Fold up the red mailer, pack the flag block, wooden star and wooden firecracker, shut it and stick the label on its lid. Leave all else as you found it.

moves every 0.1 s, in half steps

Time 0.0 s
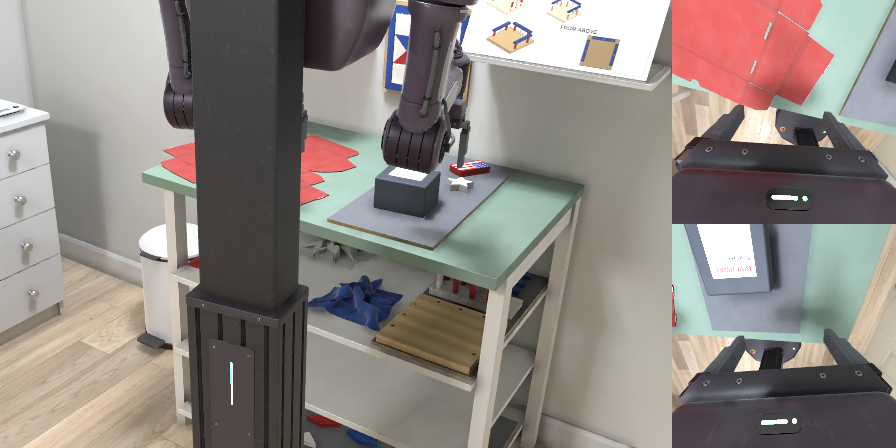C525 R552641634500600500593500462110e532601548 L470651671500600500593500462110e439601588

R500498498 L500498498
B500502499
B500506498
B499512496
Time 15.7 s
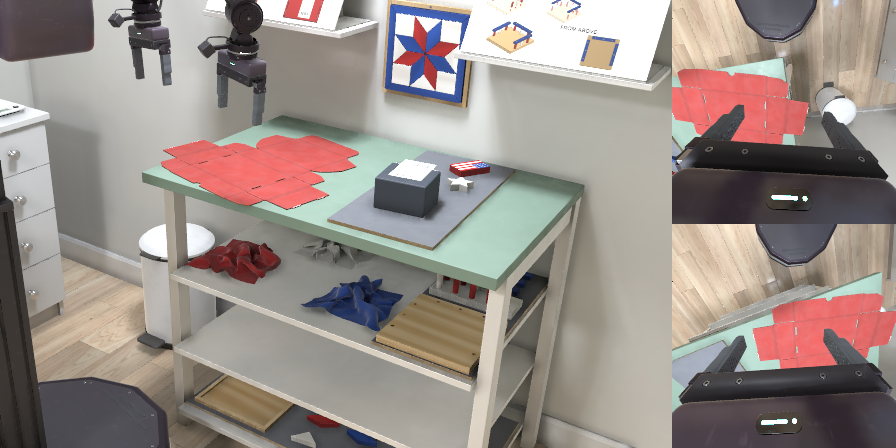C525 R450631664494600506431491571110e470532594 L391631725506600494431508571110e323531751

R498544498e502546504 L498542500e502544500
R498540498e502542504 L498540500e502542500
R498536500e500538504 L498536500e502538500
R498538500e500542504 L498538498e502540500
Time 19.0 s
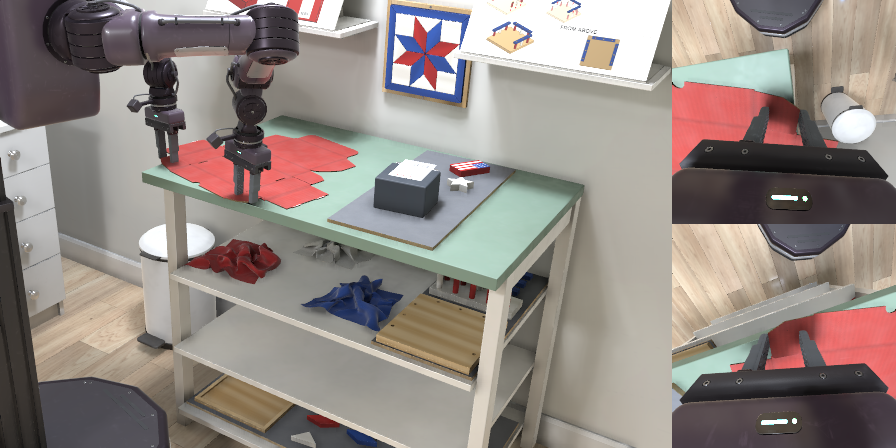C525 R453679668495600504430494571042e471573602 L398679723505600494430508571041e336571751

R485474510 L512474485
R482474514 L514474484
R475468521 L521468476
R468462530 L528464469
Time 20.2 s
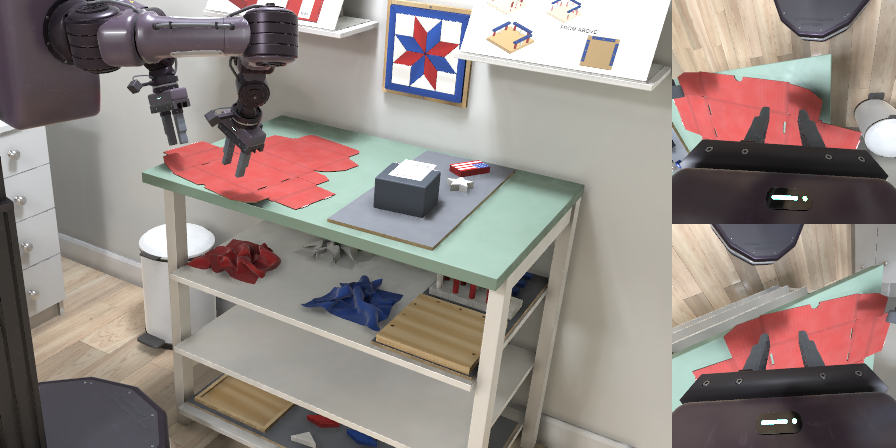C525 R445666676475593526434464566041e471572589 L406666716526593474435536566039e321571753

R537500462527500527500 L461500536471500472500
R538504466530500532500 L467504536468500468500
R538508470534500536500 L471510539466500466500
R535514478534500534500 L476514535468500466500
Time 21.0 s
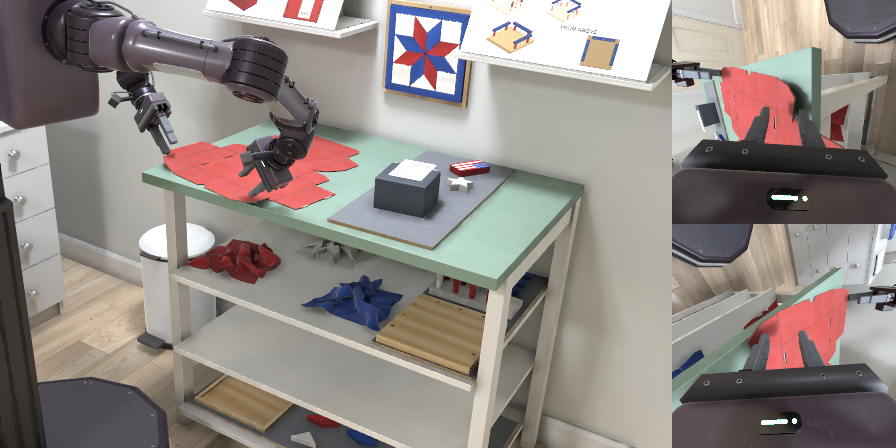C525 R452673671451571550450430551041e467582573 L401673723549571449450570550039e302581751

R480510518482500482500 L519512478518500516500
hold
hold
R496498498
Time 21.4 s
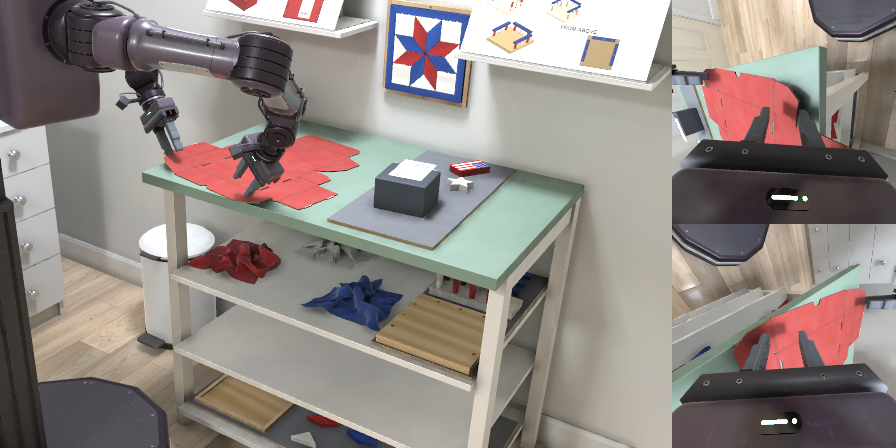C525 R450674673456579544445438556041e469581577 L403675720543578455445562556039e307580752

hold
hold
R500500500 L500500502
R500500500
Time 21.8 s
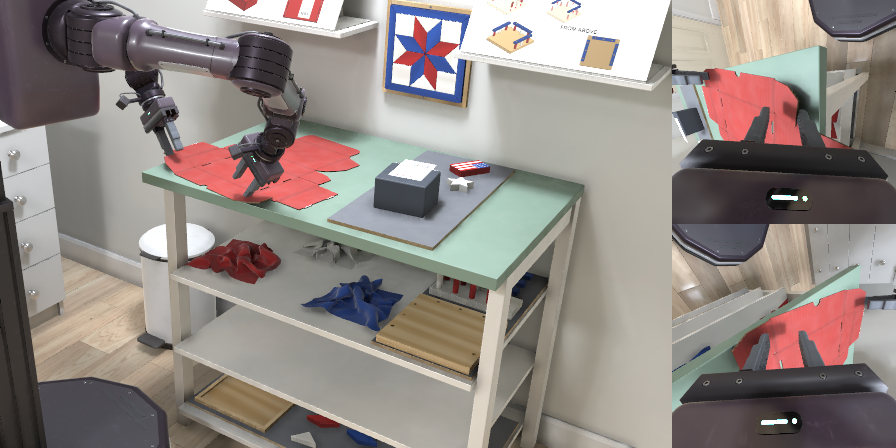C525 R450675673456579544445438556041e469581577 L403675721543578455445562556039e308580752

L498498500
hold
hold
R511502493486498484500 L496502498513498512500
R524504485473496471500e511472544 L494506497523496525500e545478507
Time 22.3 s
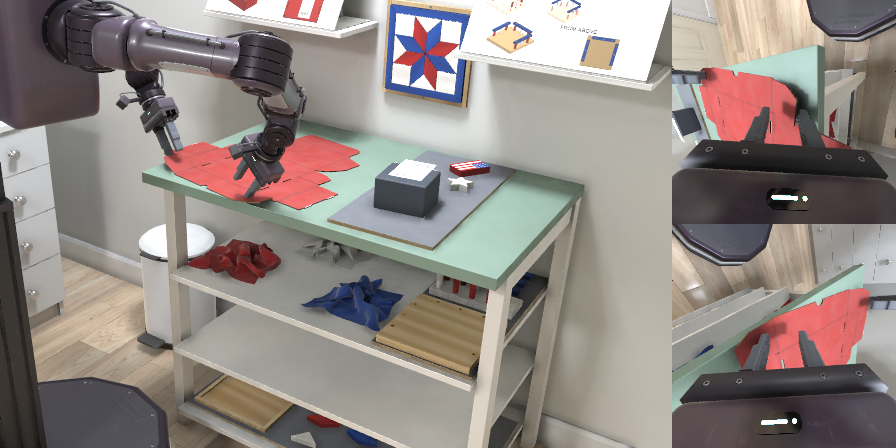C525 R451675673460582540442443559041e469580579 L403675721541581459443558558039e309580752

R530502483470496466500 L496508500527496527500
R532504482468496466500 L494508499527496527500
R530504481468494466500 L494506497527496527500
R530506481470494468500 L494504499527496527500
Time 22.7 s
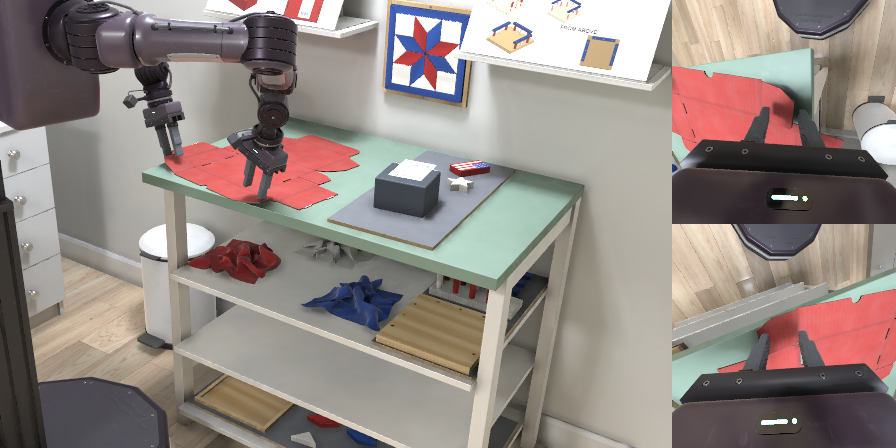C525 R458676669482597517429475566041e471574591 L402677721523595478431532565039e322575753

R522520486479496477500 L494504499525496527500
R511532493488498486500 L496502498523496525500e589480482
R500524498493500493500 L501502492516498516500
R491506505 L505500491505500507500
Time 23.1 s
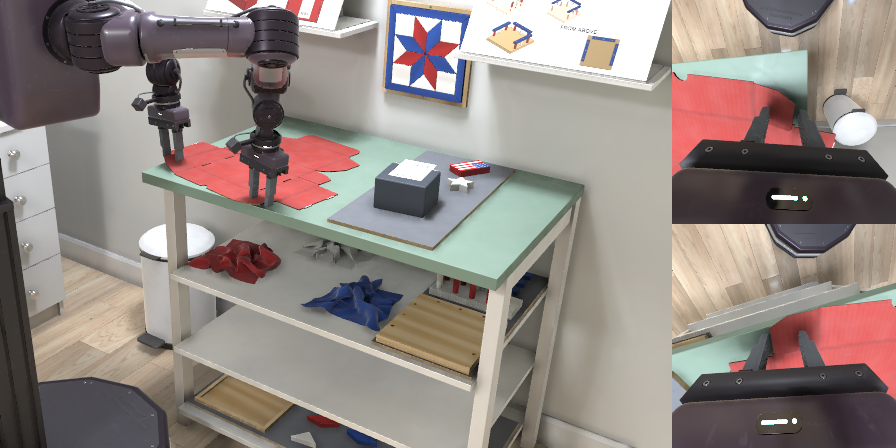C525 R461682667493600505426491567041e471574600 L402678720507600494426509566039e338571750

R485500508 L505500491
R485498508 L505498491500500500500
R487492509 L507494491
R489484509 L507492491
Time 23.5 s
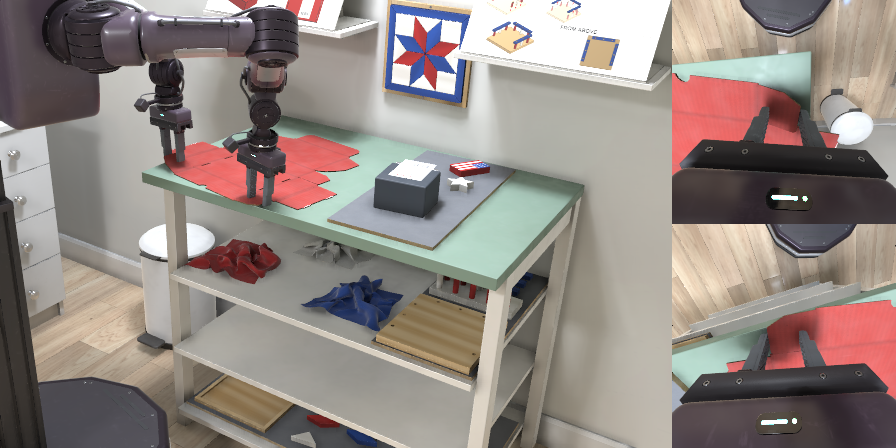C525 R460681668494600504426493567042e471574601 L403677719505600495426507566041e341571749

R489480511 L509492491
R487480510 L509492491
R484480512 L509494491
R482480514 L509492489
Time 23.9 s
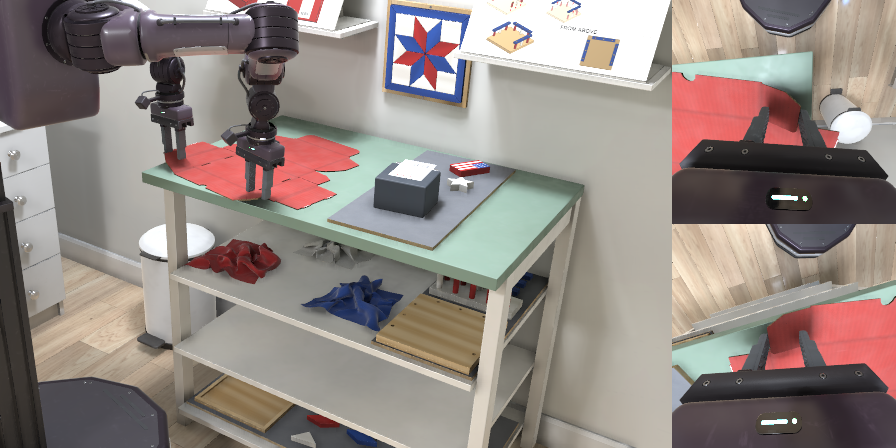C525 R459677669495600504426494567042e471572601 L403676719505600496425506566041e341570749

R475474521 L516480482
R475468521 L519472480
R482476512 L512478485
hold
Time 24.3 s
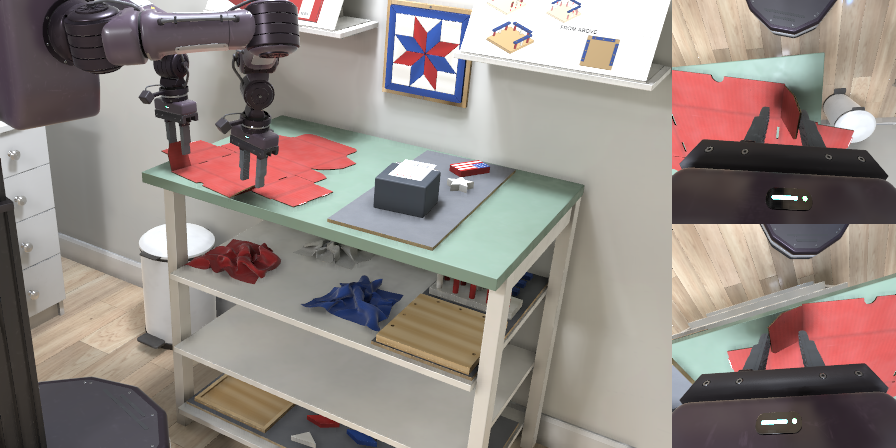C525 R455672673494600505426492567041e471570603 L407671715506600494426508567039e343569748

hold
R498498502
R496500502504500502500 L498500500496500498500
R494504501514500516500 L494506503486500484500
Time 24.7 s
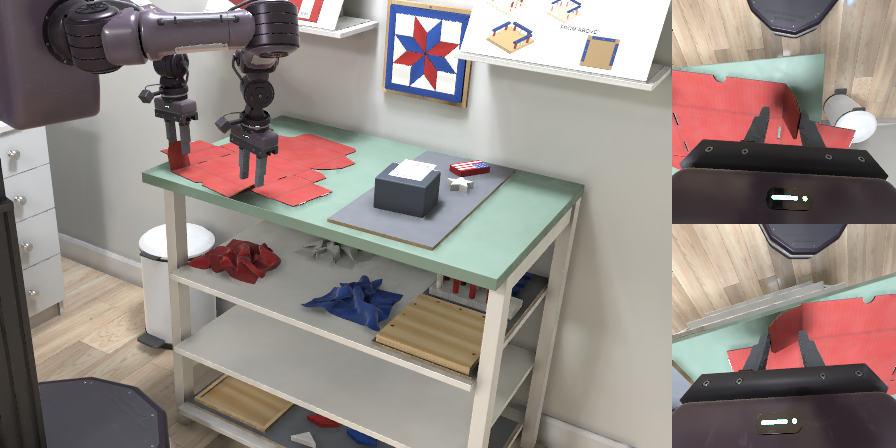C525 R455672673493600506426490567041e471571602 L407671715507600493426509566039e342569748

R490508503527500529500 L489510507474500469500
R487508505534502536500e501524426 L485508508468500462500
R487506505534502538500e495526437 L487508509466502462500
R492506503534500538500 L487508509466502462500
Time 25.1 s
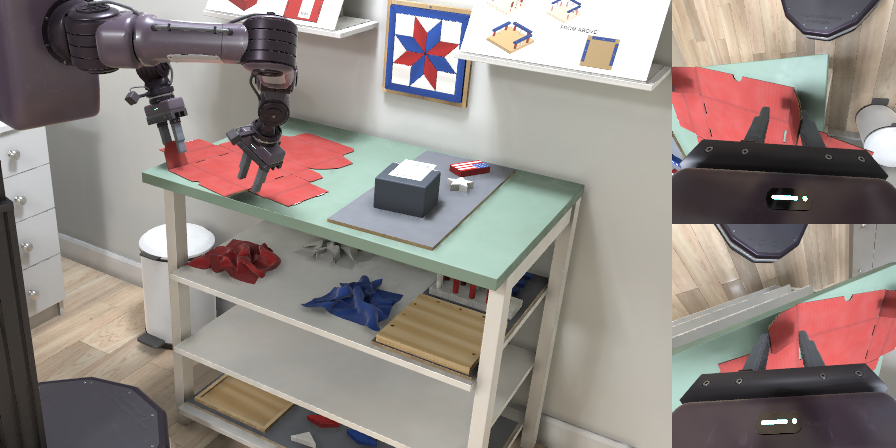C525 R453674674469591528433458561041e471576587 L405673717531591471433542561039e318576753

R494506503532500534500 L489506511468500464500
R496504502520500520500 L493502507481500478500
R498500500
hold
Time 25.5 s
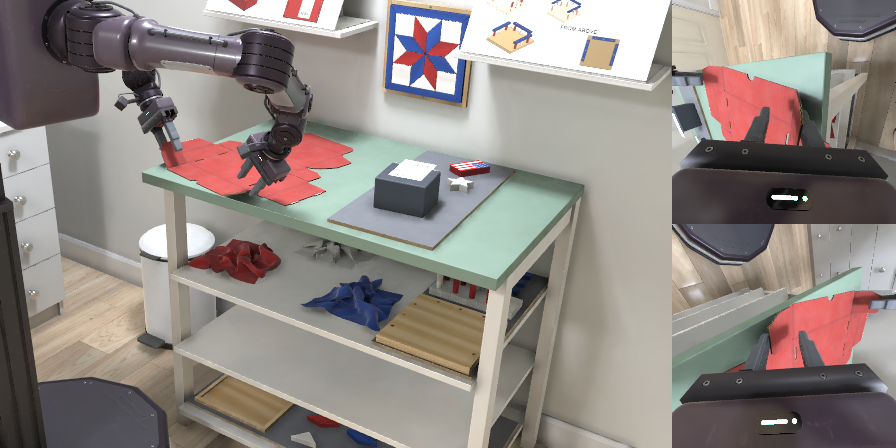C525 R452675675454579541442439553041e470580581 L403674719545579458442562553039e306581752

hold
hold
R498498498
R498498496 L496498498
hold
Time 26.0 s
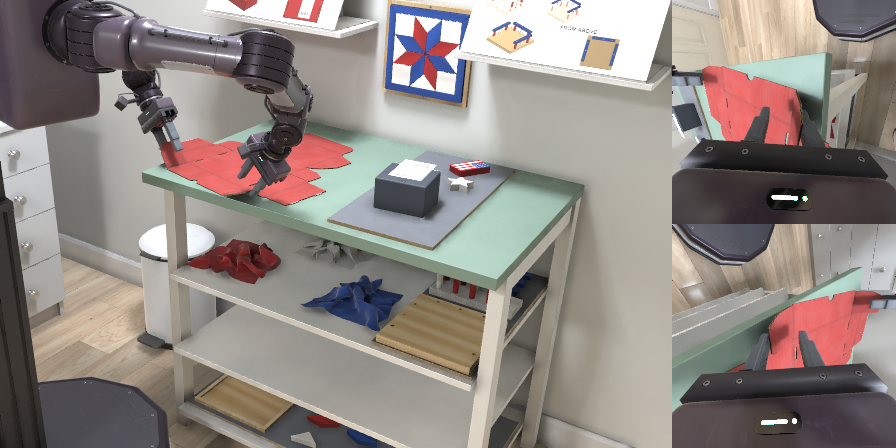C525 R453675674455579541442439553041e470580581 L403674719545579458442561553039e306581752

R498498498
hold
hold
R498498500500500500460 L498498498500500500460
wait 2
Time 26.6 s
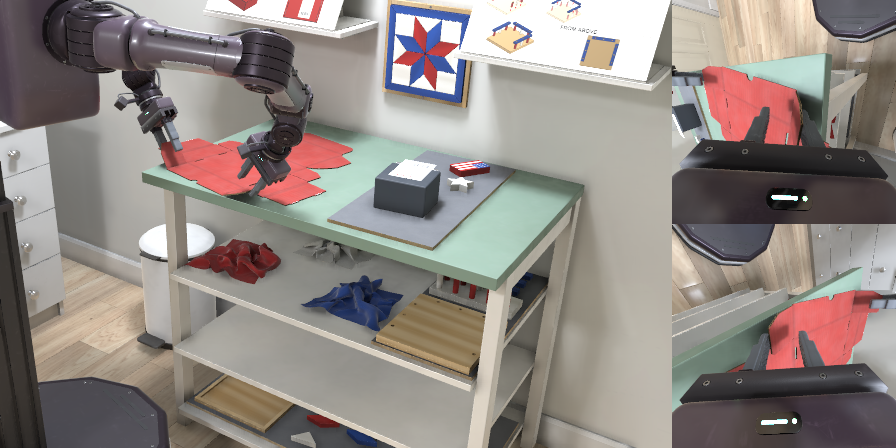C525 R453675674455579541442439553037e470580581 L403674718545579458442561553039e306581752

hold
hold
hold
hold
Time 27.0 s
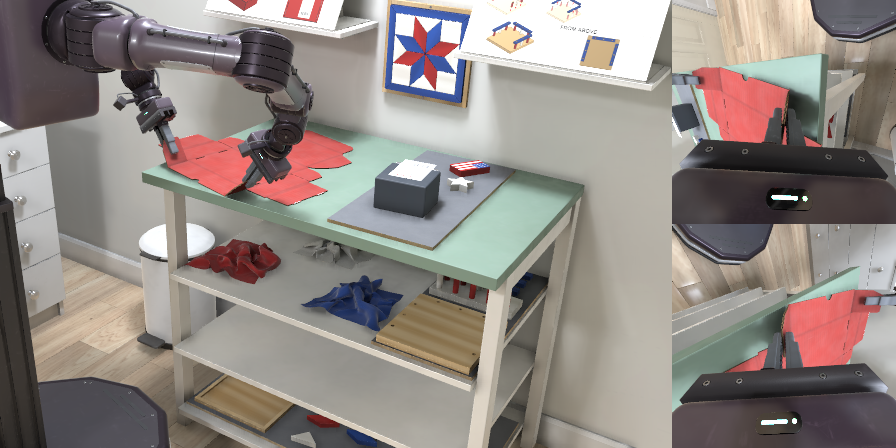C525 R453673674454579542442438553004e469580580 L402674719545580459441561554002e306580752

hold
hold
hold
R497514496496500498511 L507496495498500498512
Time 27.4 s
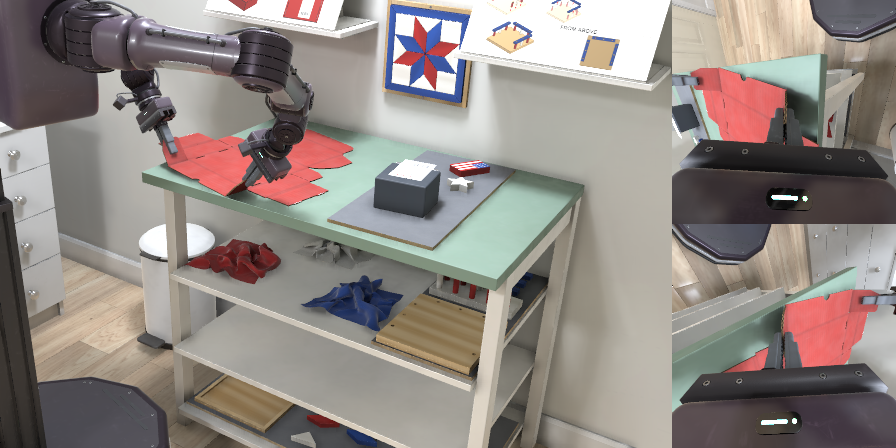C525 R453673675454578542442437552003e469580580 L402674719544580459441560554002e306580752

hold
hold
hold
hold
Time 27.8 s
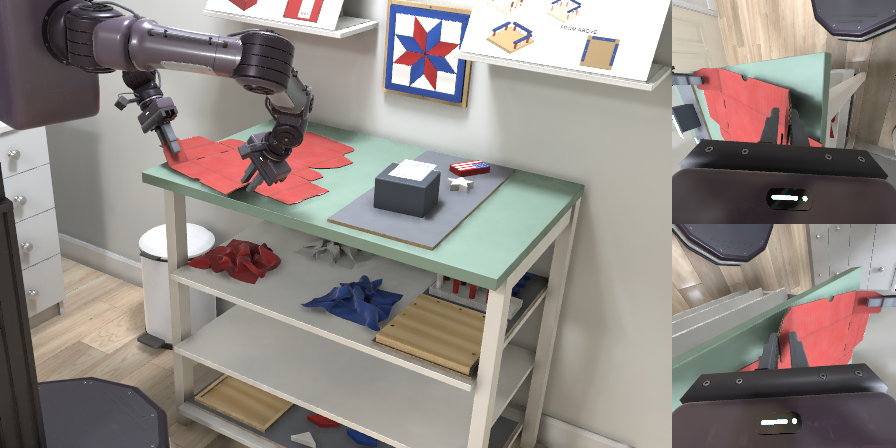C525 R453675674454579541442438553014e469580581 L403674719545579459442561554014e306580752

R496498498500500498500
hold
hold
hold
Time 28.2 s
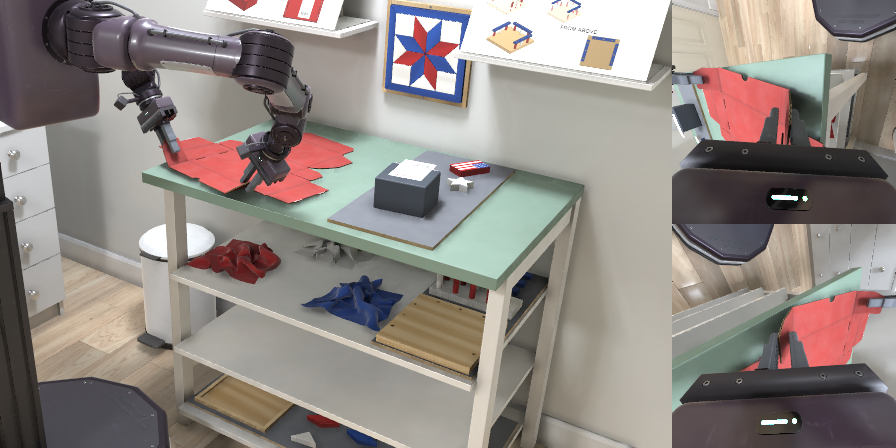C525 R452674674455579541442439553014e469580580 L403674718545579459442561554014e306580752

hold
hold
hold
R496496502500500500486 L496500500500500500486
R494494503 L496502500
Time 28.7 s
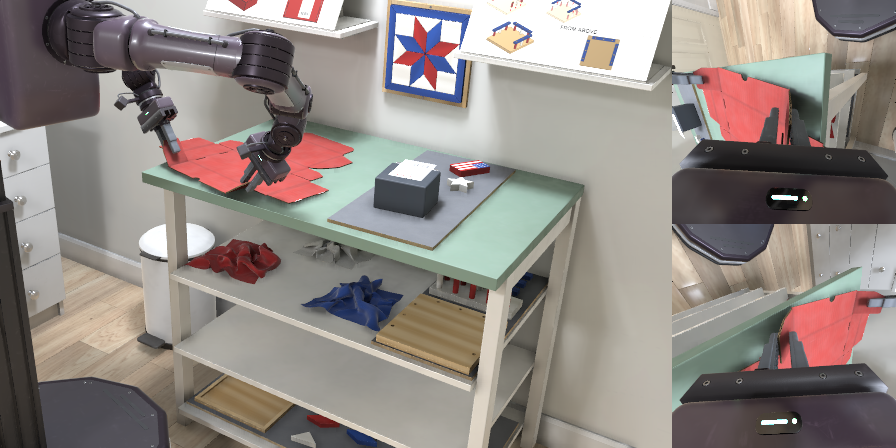C525 R452674674455579541442439553014e469580580 L403674719545579458442561553014e306581752

R494492503 L494502501
R493492505500502500500 L494502501
R493492505 L494502501
R498496500
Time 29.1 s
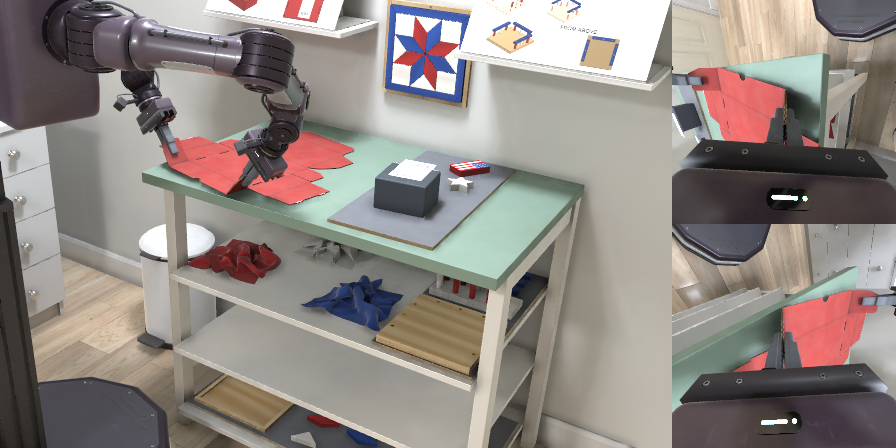C525 R451673676454579542443438554003e470580581 L402675719546579458442562553002e305581752

L492502501500502500500
R498498498497500496500 L494500499502502504500
R496496502486500484500 L498500498514502516500
R493494505475500473500 L501498494525502527500e565470510
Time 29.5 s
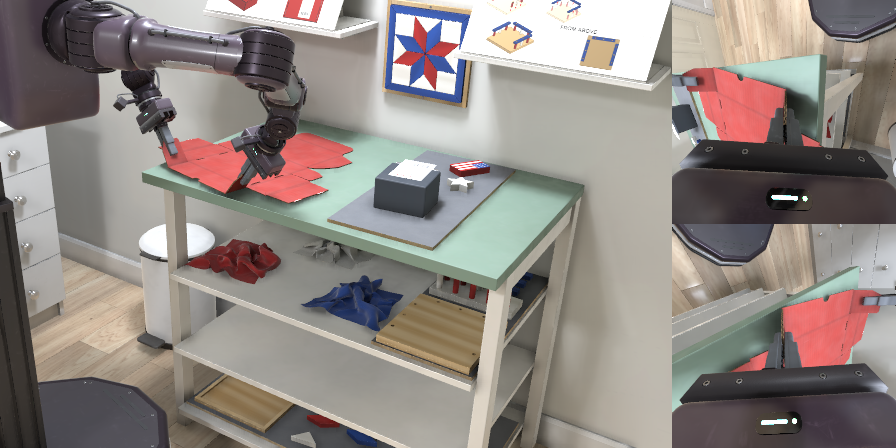C525 R450672676458583538440444557003e470579583 L402675719542583462439556556002e308580752

R491494507472500468500 L503496494528502532500
R491494509472500466500 L505498495528502534500
R491494509472500466500 L505498493530502534500
R489496509472500466500 L503500492528502534500
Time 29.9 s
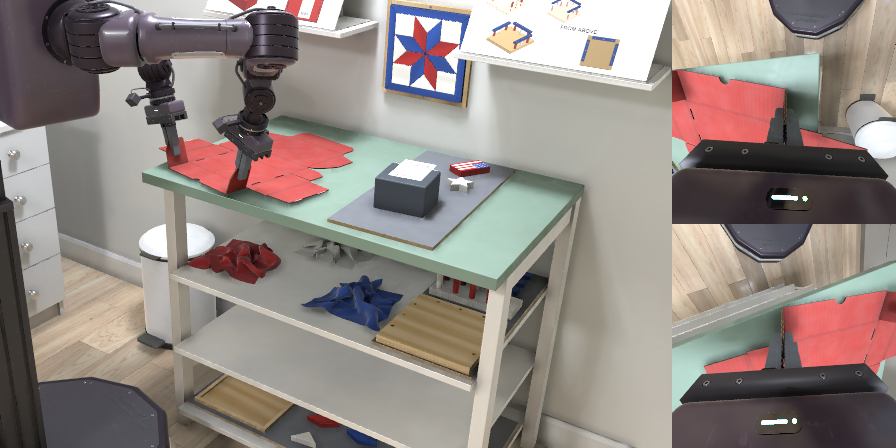C525 R448671679481597517429475566003e471573599 L404675718519597483429526566002e328573752

R487496510472500468500e483472611 L503500492528500532500
R489496511473500471500 L503500492527500529500
R491498505484500480500 L501498494516500518500
R496500498498500498500 L496500498502502502500
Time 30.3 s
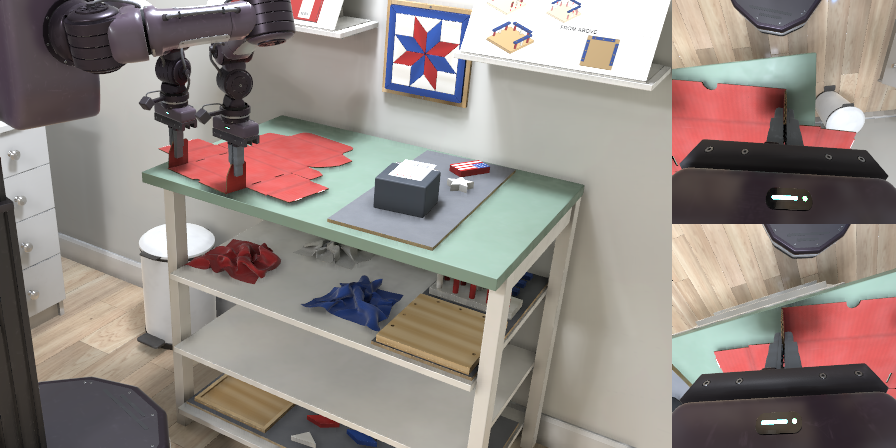C525 R446671681502600498427502568003e467569620 L405675717499600501426498568002e348570746

R503502490519500522500 L492502501480502481500
R512502483535500540500 L487502505462500461500
R514502482543502547500 L487502507455500452500
R514506482545502548500 L487502507455500452500e362536510
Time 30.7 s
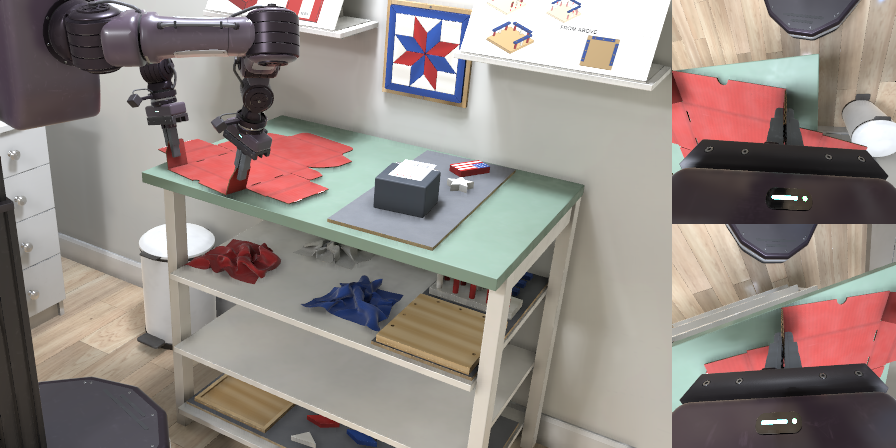C525 R448672678475595521431468565002e471575595 L403675718524594477431533564002e323575753

R514510486545500546500 L489504507457500453500
R516510488543500541500 L491506509461500455500
R511506491527500525500 L493504507477502473500
L496498503493502491500
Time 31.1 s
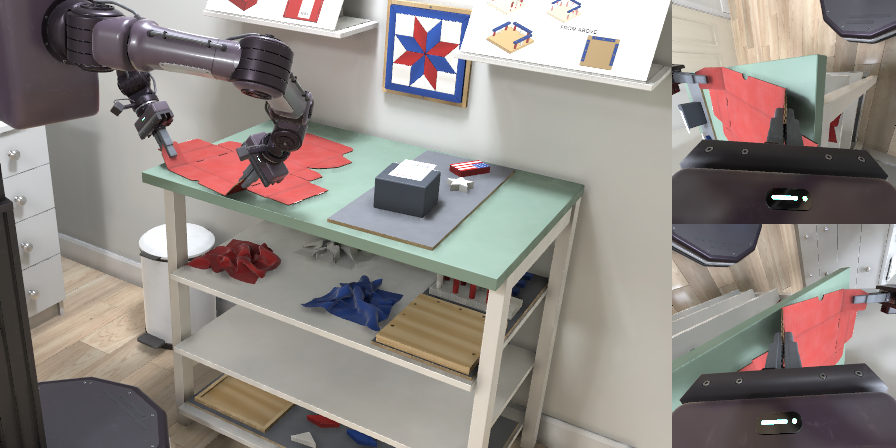C525 R451674676450573546447432551003e469582579 L402677719550573454446568549002e303583751

hold
hold
R500498496500500498540 L496500500502502500540
R500498496500500498540 L496500500502502500540
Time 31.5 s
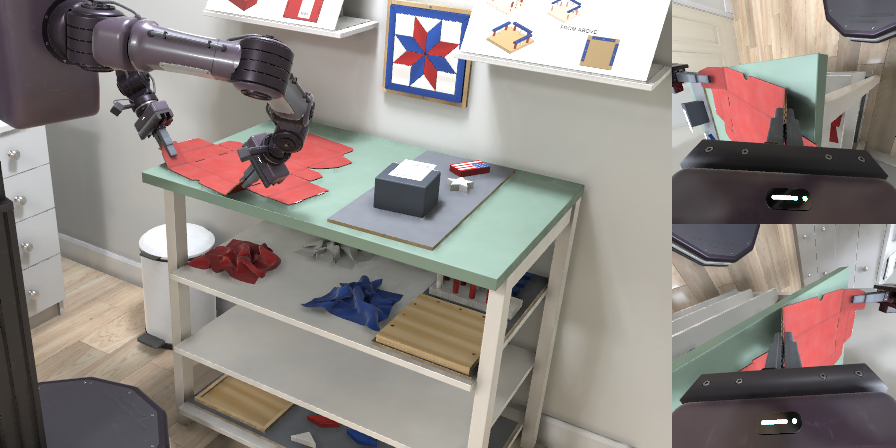C525 R451674676450573547447432550003e469582579 L402677719551573454446568549002e303583751

R502498498500498498540 L496498500500502500540
R502498498500498498540 L496498502500502500540
R498496500500500498535 L498498500502502500532
R496498500500500500500
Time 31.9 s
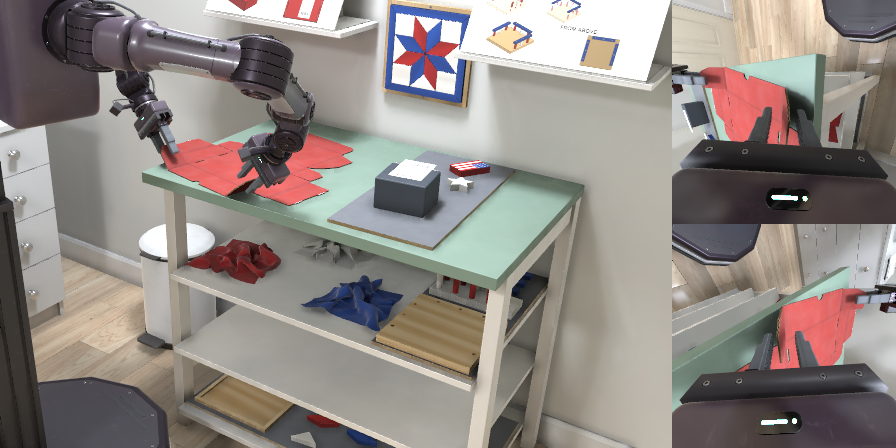C525 R451674675450573546447432550038e469582579 L401677720550573454446568550040e302583751

R498498498 L500498498
hold
hold
R498498500
R498498500500500498500
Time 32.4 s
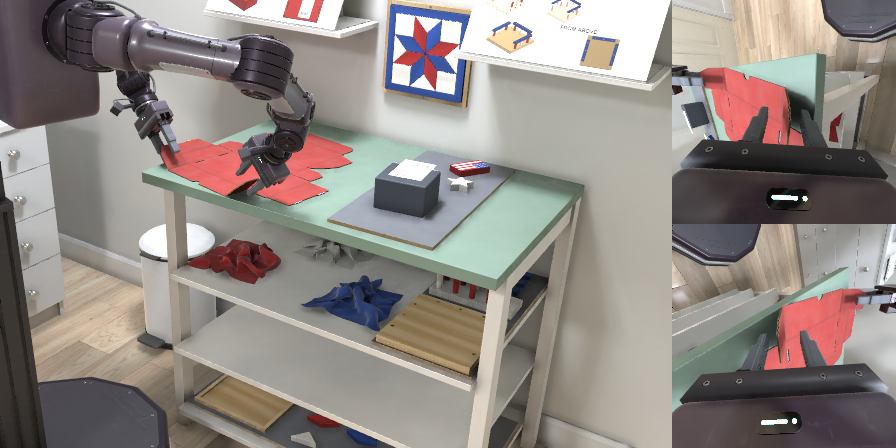C525 R451674675450573546447432550044e469582579 L401676720550573454446568550043e303582751

R496500502497500496500 L498494502503500504500
R494502501495500493500 L495490505507500507500
R492502503493500491500 L495488505507500507500
R494502501493500491500 L497488506507500507500
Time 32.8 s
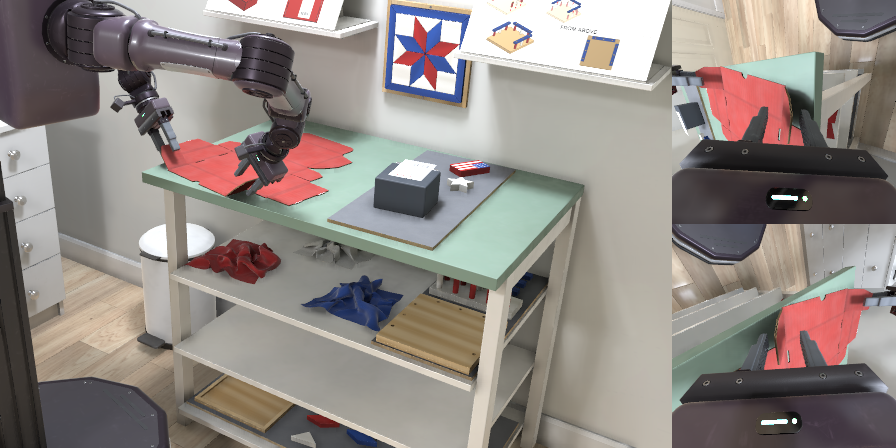C525 R450675676454577543444436553044e469582580 L401675721547577457444564552043e303581751

R496498502 L498492504
L498496500502500502500
hold
hold
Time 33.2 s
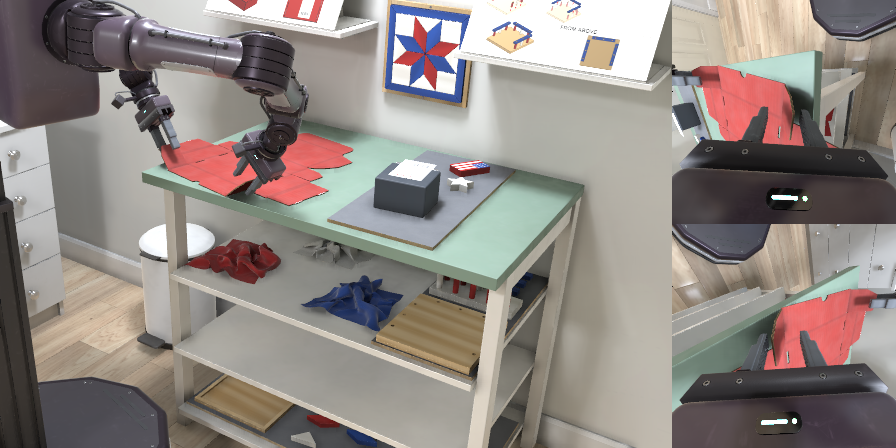C525 R450674676455579542442438554044e469581581 L401674721545579459442561554043e304580751

R498500498498500500460 L498500500500500500460
R498500498498500500460 L498500500500500500460
R498498500500500500460 L498500500500500500460
hold
